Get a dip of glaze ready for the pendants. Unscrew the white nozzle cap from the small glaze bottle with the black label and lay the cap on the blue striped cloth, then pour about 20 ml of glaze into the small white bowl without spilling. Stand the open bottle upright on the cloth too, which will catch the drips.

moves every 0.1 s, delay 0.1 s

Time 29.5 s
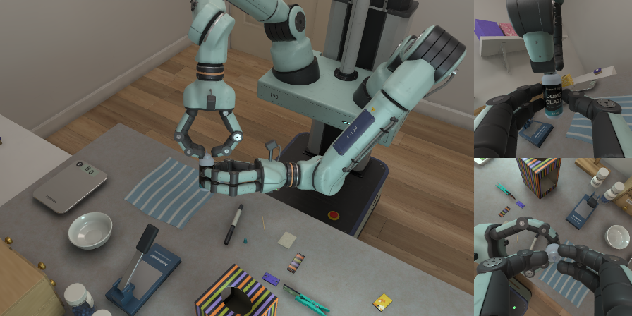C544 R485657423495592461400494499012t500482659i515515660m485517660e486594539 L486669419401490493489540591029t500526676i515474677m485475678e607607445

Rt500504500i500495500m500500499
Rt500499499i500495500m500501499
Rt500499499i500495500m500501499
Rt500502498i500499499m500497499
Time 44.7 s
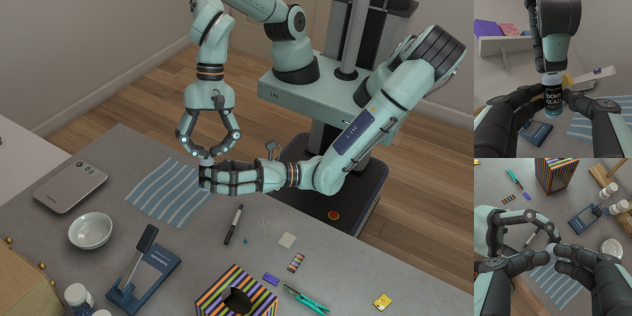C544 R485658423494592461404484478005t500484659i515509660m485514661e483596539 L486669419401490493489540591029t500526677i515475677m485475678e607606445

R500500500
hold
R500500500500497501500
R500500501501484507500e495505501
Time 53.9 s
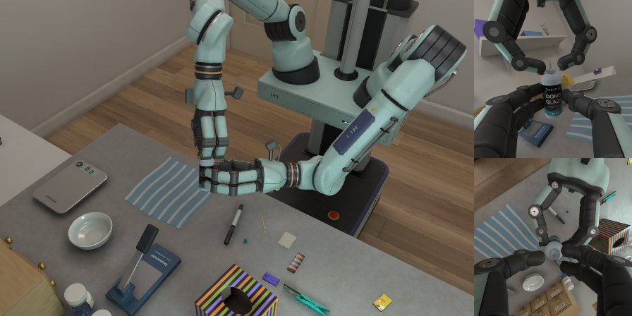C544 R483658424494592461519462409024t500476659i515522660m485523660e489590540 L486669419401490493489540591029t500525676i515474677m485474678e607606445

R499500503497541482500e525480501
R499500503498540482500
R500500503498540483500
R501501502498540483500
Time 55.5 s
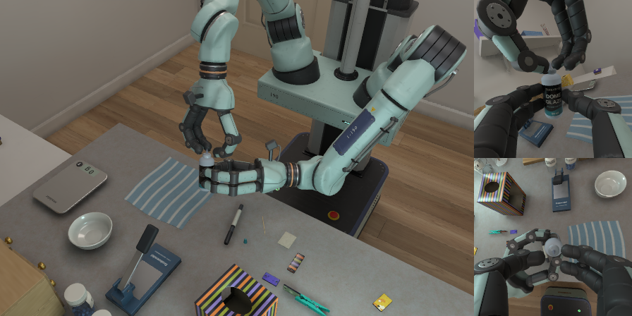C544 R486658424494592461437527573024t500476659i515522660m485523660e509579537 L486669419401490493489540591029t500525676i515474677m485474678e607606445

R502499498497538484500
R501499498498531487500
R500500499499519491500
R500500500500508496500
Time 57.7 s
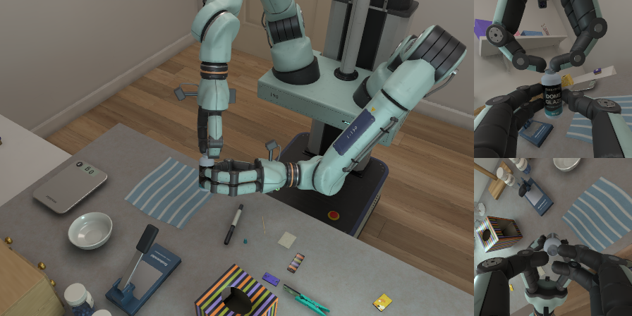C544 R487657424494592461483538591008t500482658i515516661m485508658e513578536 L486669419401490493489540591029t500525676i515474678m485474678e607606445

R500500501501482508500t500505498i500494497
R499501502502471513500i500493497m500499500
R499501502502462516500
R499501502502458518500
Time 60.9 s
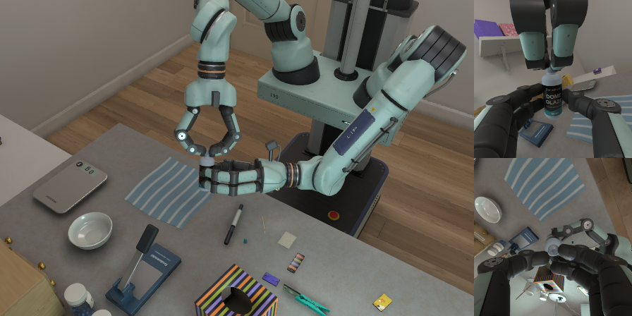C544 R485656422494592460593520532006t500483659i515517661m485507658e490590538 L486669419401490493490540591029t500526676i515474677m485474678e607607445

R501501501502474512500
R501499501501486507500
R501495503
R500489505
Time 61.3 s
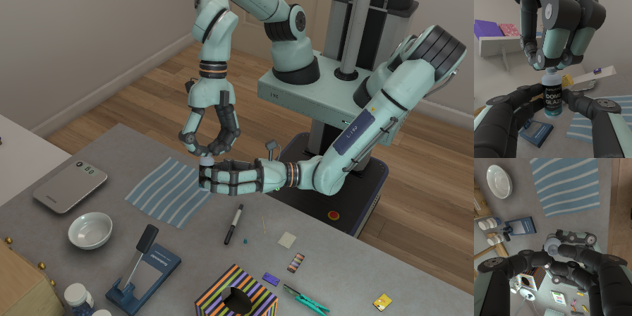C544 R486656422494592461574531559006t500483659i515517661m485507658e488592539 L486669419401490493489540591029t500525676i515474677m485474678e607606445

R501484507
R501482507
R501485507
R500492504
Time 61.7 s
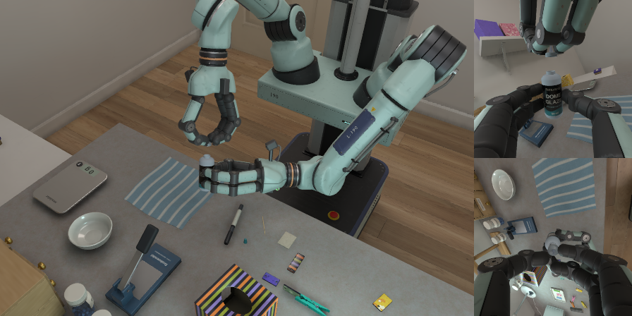C544 R486649426494592460575531559006t500483659i515517661m485507658e489589542 L486669419401490493489540591029t500525676i515474678m485474678e607606445

hold
hold
hold
R499500502500501499500 L497499500
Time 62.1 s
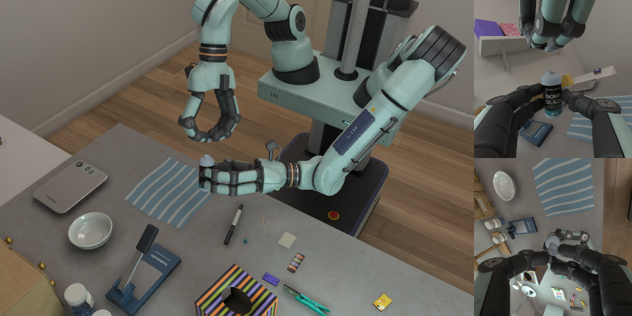C544 R486648426494592460575531559006t500483659i515517661m485507658e489588542 L486669419401490493489540591029t500525676i515474678m485474678e607606445

R497501504500504499500e496502502 L493499500500499500500
R492502508501508497500e495500505 L486499500500498499500
R488504511501512496500e496498507 L481498500500497499500
R486506514501515495500 L476498499500497499500
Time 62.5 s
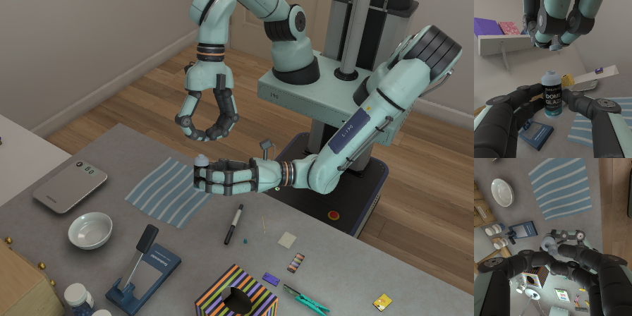C544 R484649428493592462580528553006t500483659i515517661m485507658e488589543 L482668418401491491488540591029t500525676i515474678m485474678e605607446

R485509516501517495500 L473498499500496499500
R483510517501518494500 L471498498501496498500
R484511517501519494500 L471499499501496498500
R484514517502519495500 L472500498500495498500
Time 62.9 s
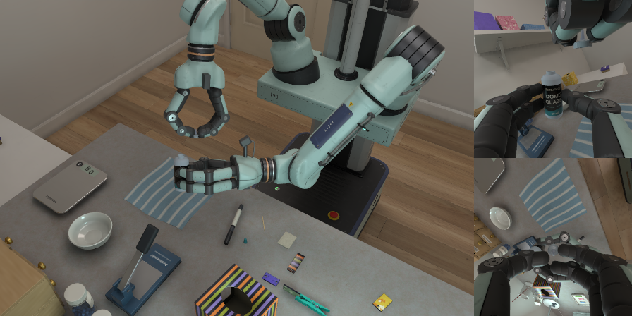C544 R477653436491593465594519527006t500483659i515517661m485507658e486587549 L469668418401493486484540590029t500525676i515474678m485474678e595609449

R484516517502518495500 L472500496500495498500
R484517517501518495500 L472500496500495498500
R483519517501518496500 L472501496500495499500e477507511
R484522516501518496500 L473503495500495499500e476509511
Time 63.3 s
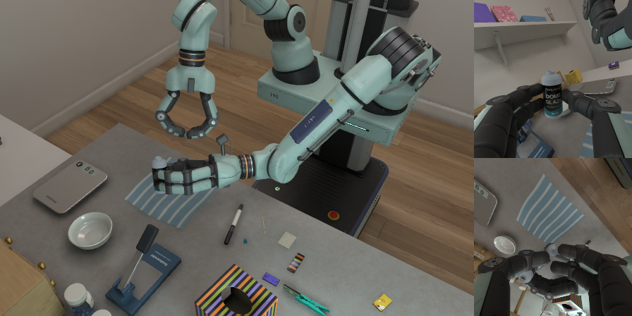C544 R471660443489594469599513504006t500483659i515517661m485507658e484586552 L458668416402495480479541589029t500525676i515474678m485474678e589610452

R484523516500518496500 L473503493501495498500e477509511
R483525517500519496500 L473504492501495498500
R484526517500519496500 L474505491500495498500
R484529517500518496500 L475507490500494498500
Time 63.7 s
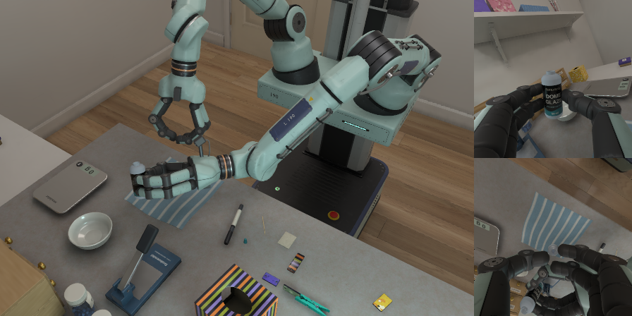C544 R463672451486595473596506474006t500483659i515517661m485507658e482586556 L445670413404498472474540588029t500525676i515474678m485474678e577617458

R484531517500518496500 L475507489500494498500
R485532516500518497500e491507503 L476508489500494498500
R486534514500516497500 L477509487500494498500
R489536511500512498500 L478511486500494497500
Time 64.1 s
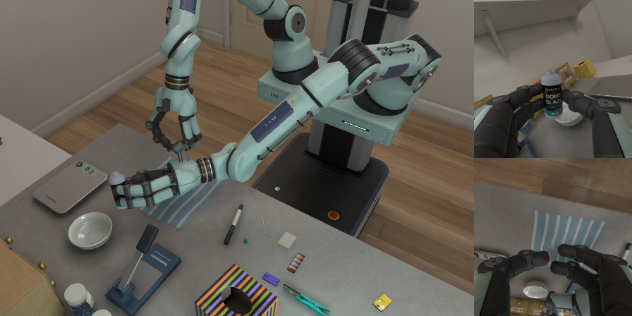C544 R457684457485596476588502452006t500483659i515517661m485507658e479588557 L436673409406500466469541586029t500525676i515474678m485474678e570622461

R492537508500509499500 L479512485501495497500
R497533504 L481513483501495498500
R499528502 L483513483500494498500
R500520501500500500500 L485512485500494498500
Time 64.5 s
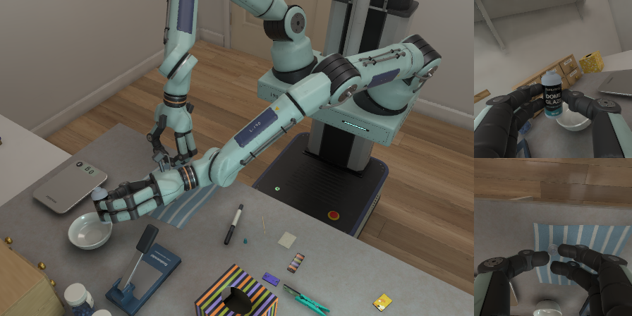C544 R454700460484596477582500443006t500483659i515517661m485507658e475594555 L426679401409504458463542583029t500525676i515474678m485474678e560637466

R500513500 L488511487500495499500
R501507500t500504498i500492495 L492508490500497499500
R501504500 L495505494500498499500
L498501497
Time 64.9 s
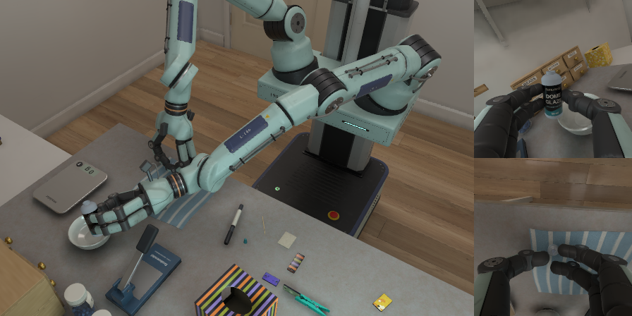C544 R454704460484596477582500443006t500483659i515517661m485507658e474595554 L422682397411506454460542581029t500525676i515474678m485474678e556647469

hold
hold
hold
Lt500478492m500520493
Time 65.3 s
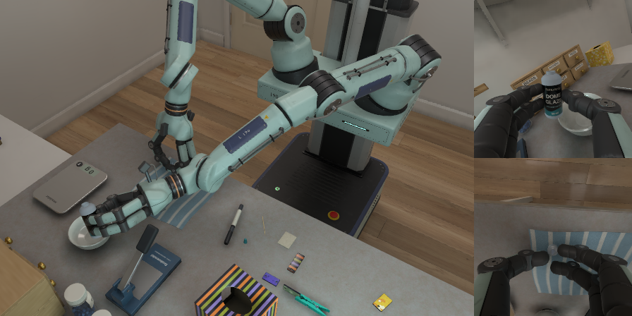C544 R454704460484596477582500443007t500482659i515516661m485507658e474595554 L422683397412506453460542581029t500525676i515474678m485474678e556648469

hold
Rt500502499i500496498
Rt500500499i500499500
Rt500499500i500501500m500501500
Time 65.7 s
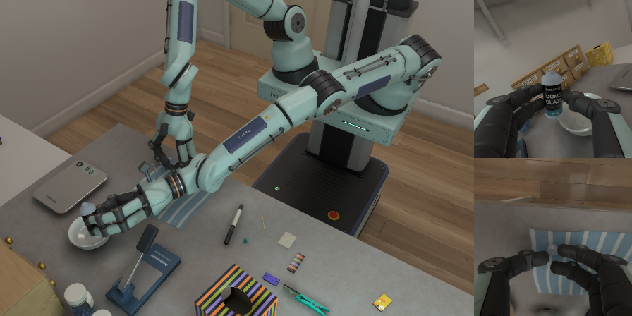C544 R454704460484596477582500443007t500482659i515516661m485507658e474595554 L422683397412506453460542581029t500526677i515474678m485474678e556648469

Rt500499500
Rt500498500i500502500m500502500
Rt500496500i500504500m500509501
Rt500494500i500507500m500514502
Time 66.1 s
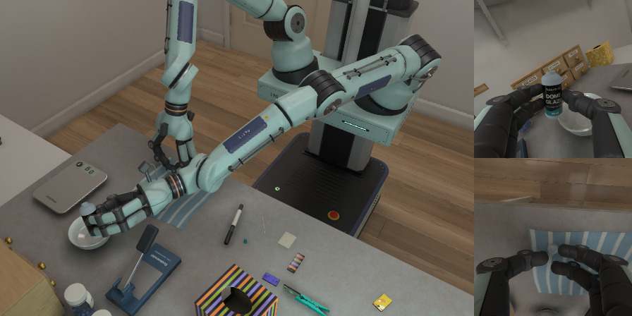C544 R454704460484596477582500443011t500480659i515518661m485509658e474595554 L422683397412506453460542581029t500526677i515474678m485474678e556648469

Rt500492500i500509500m500516502
Rt500492499i500509499m500513501
Rt500495500i500505499
Rt500498500i500502500
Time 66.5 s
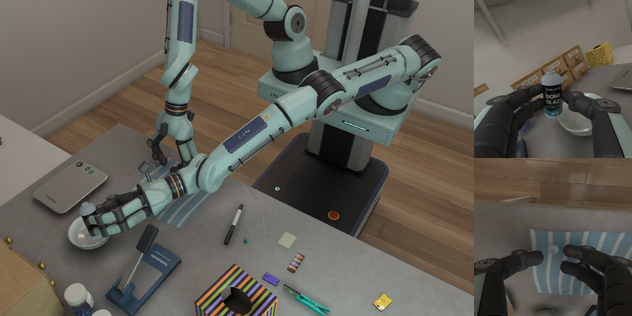C544 R454704460484596477582500443033t500471658i515528660m485526660e474595554 L422683397412506453460542581029t500526677i515474678m485474678e556648469

hold
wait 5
R500498500
R501493501 L500500500499500500500
R501486502 L500500499498500499500
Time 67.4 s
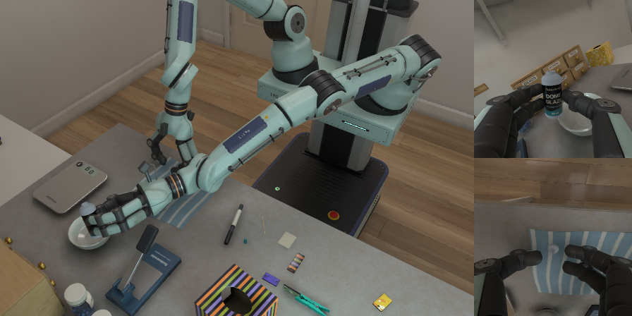C544 R454703460484596477582500443034t500471659i515528660m485527660e475594554 L422683397412506453460543581029t500526677i515474678m485474678e556648469

R499478502500501500500 L501500499495500497500
R495469500499503499500 L501500499492500494500
R488462498497506499500 L502500499490500492500
R479459495496510499500 L502499498488500491500
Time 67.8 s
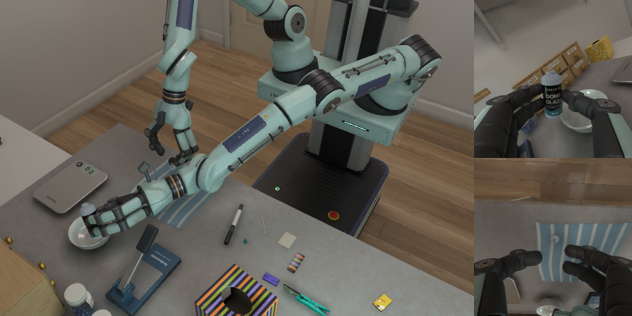C544 R452691460484596476579498439034t500471659i515528660m485527660e477590558 L422683396412507453464554576029t500526677i515474678m485474678e555647470

R472460492496513499500 L502498498487500490500
R467461490495515499500e500500501 L501498498486500490500
R465461490494515499500 L501497498486499490500
R464461490494515500500 L501497499487499490500
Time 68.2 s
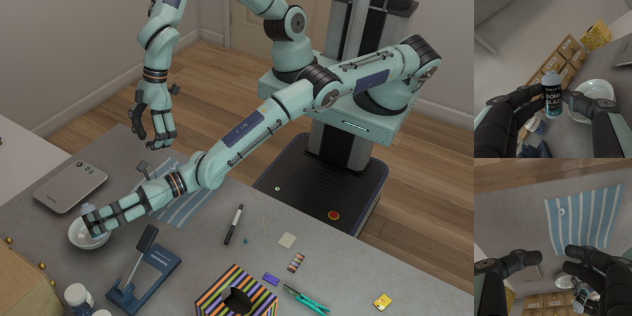C544 R441676457480594473567493426034t500471659i515528660m485527660e478589559 L423682395413510451472571565029t500526677i515474678m485474678e554645472

R464462489494515500500 L500496500487500490500
R465462489494516499500 L501497499487500490500
R466464489494515499500 L500497500487500491500
R470468490495513500500 L500497500488499492500
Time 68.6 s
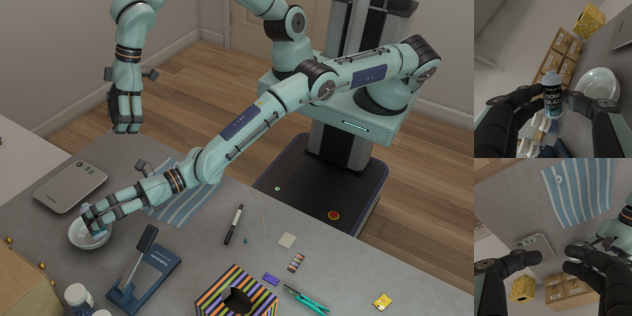C544 R423657452475592470547484413034t500471659i515528660m485527660e478591554 L423681395415512449484587547029t500526677i515474678m485474678e552643477

R477475493496510500500 L500498500491499493500
R485483495497507500500 L500499500494500495500
R491490498498504501500 L500499500497500498500
hold
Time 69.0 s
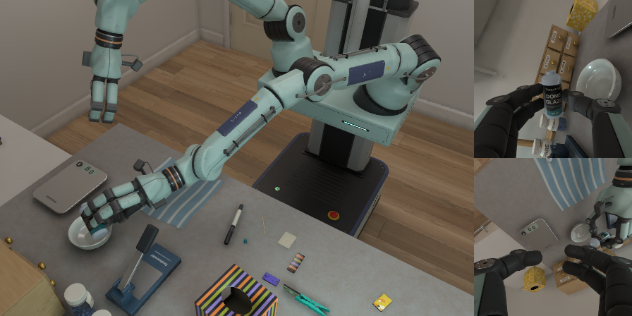C544 R416649450472591469537480409034t500471659i515528660m485527660e478594549 L423681395416513447490592538029t500526677i515474678m485474678e550643479

hold
hold
L500500500497500498500
L500501500493500495500
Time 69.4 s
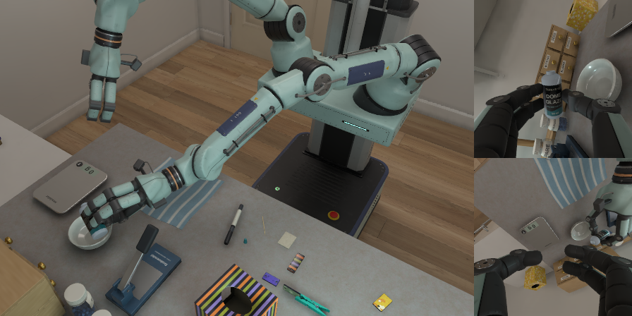C544 R416649450471591469537480409034t500471659i515528660m485527660e478593550 L423681395416513447491593537029t500526677i515474678m485474678e550643480

L501501500489500492500
L501502500486500490500e493504514
L500502501485500489500t500476490m500519493
L499502501485500489500
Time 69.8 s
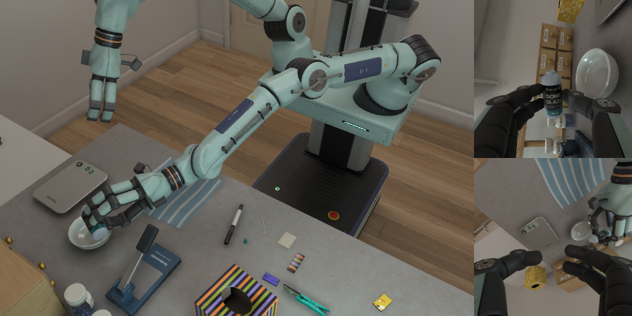C544 R416649450471591469537480409034t500471659i515528660m485527660e478593550 L423682395418514445504598518029t500525676i515474678m485474678e548645484

L500502501485500489500
L500501500487499491500
L499501501491499494500
L500500501495500497500
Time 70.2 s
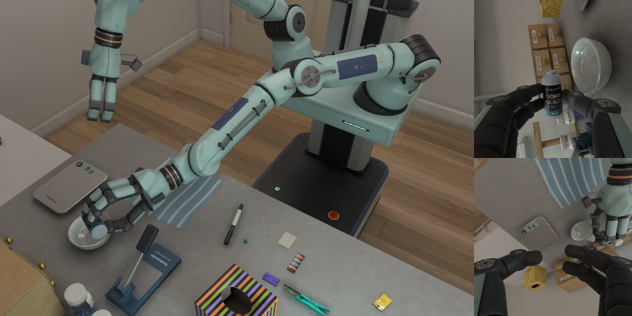C544 R416649450471591469537480409034t500471659i515528660m485527660e478593550 L423682395420514442517599500029t500525676i515474678m485474678e545648488

L501500501498500498500
L500500501498500499500
L500500500498500499500
L500500500499500499500
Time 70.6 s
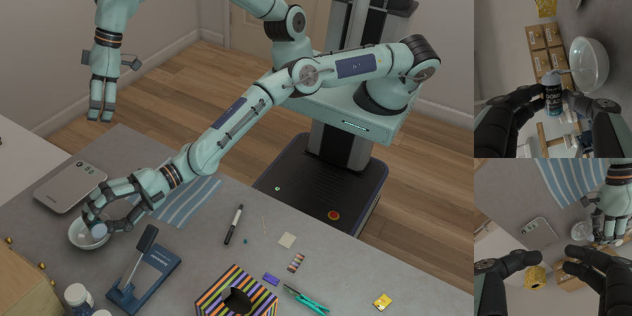C544 R416649450471591469537480409034t500471659i515528660m485527660e478593550 L423683395420514442519598496029t500525676i515474678m485474678e545648489

L500499500499500499500
L500500500498500499500
L500501500498500499500
L500500500498500499500
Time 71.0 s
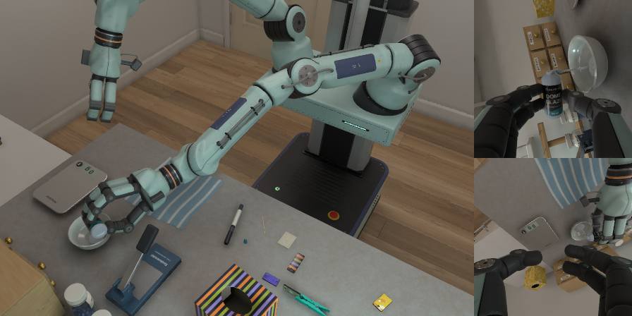C544 R416649450471591469537480409034t500471659i515528660m485527660e478593550 L423683395420514442521598494029t500525676i515474678m485474678e545649490

hold
L500500500499500499500
hold
hold
